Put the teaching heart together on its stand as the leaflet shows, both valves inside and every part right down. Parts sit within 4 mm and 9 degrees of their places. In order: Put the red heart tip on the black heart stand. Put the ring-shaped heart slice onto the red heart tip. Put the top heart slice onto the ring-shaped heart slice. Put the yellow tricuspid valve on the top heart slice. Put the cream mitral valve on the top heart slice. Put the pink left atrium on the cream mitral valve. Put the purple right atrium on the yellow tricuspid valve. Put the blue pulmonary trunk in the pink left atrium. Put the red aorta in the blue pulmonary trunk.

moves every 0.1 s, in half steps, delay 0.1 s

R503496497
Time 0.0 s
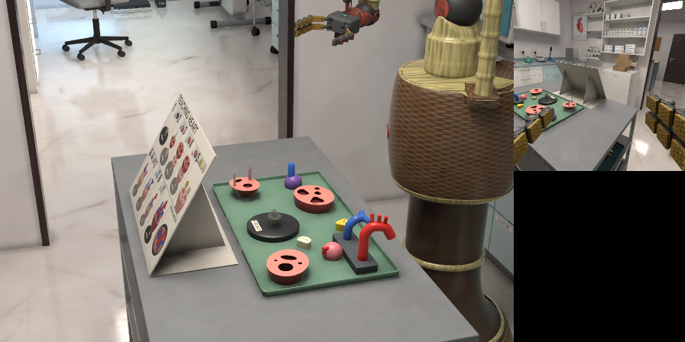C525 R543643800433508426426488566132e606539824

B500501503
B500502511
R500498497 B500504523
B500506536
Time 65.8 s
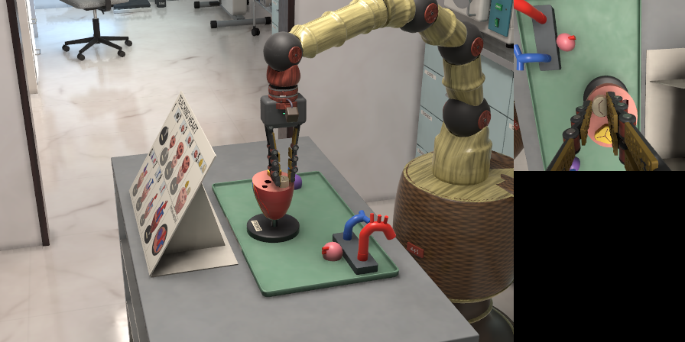C525 R516675626501600496403500476022e596600696

R500506503
R501506504
hold
R501496502
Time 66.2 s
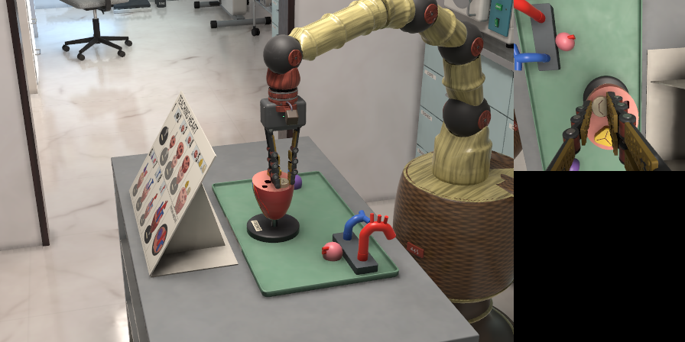C525 R516676626501600495403500476022e596600695

hold
hold
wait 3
R500496503500500500510
R500496503500500500509
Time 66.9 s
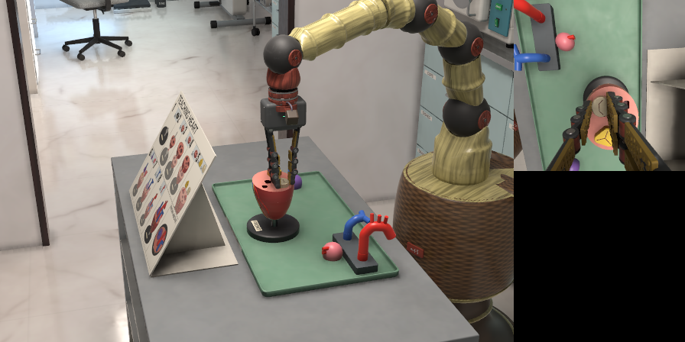C525 R516676626501600496403500476022e596600695

hold
hold
R503498503
hold
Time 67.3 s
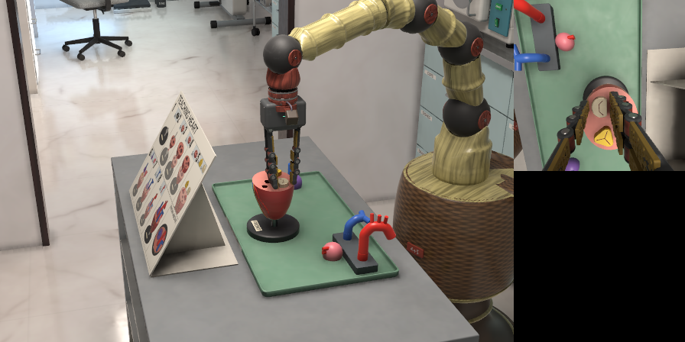C525 R516676626501600496403500476032e596600695

hold
hold
R501470502
R504452499500492500526
R517466483497468500500
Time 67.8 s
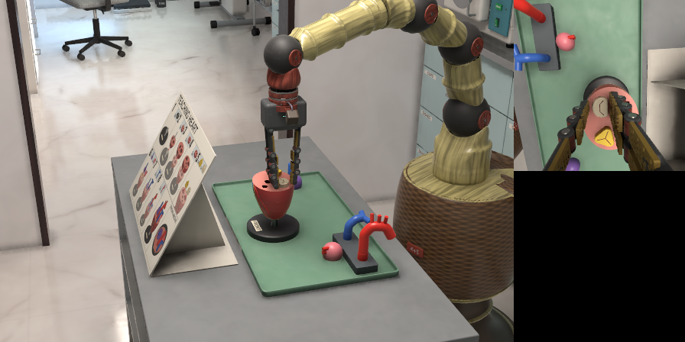C525 R516675626501600496403500476032e596600695

R535506467496442498500
R543530455495426497500
R545532453496422495500
R544532456496422495500
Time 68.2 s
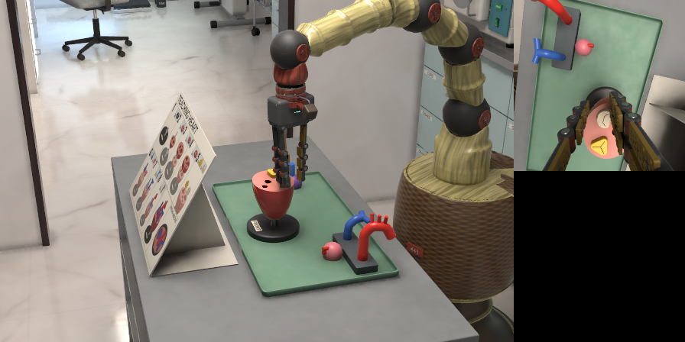C525 R520673621503600494413500451032e598600693

R544530456496422495500
R544530456495422494500
R544534456497422493500
R541540459498426494500
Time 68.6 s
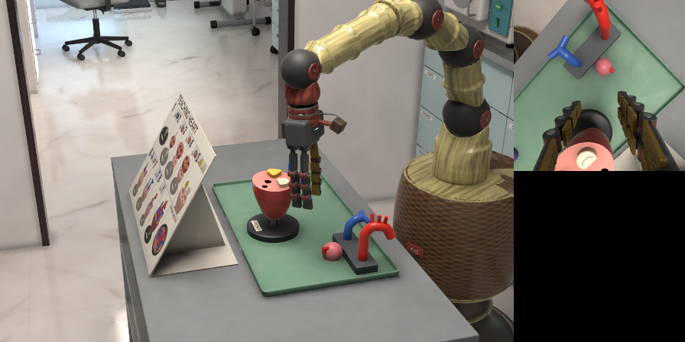C525 R529680612508600495451500413058e598603688

R537542463499432496500
R530536473499446496500
R522526482497462497500
R511514491499480498500
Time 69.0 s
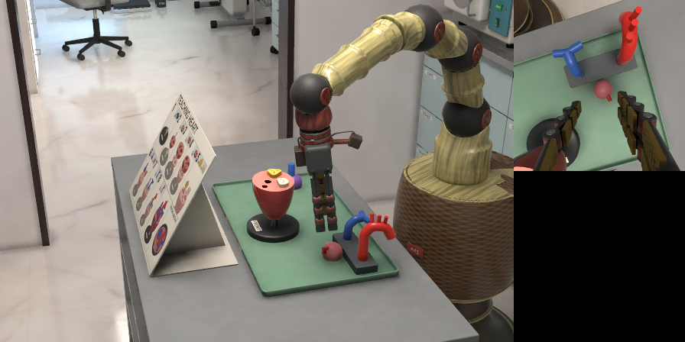C525 R538689603514599501503501400058e597608680

R507504497
R503500500
hold
hold
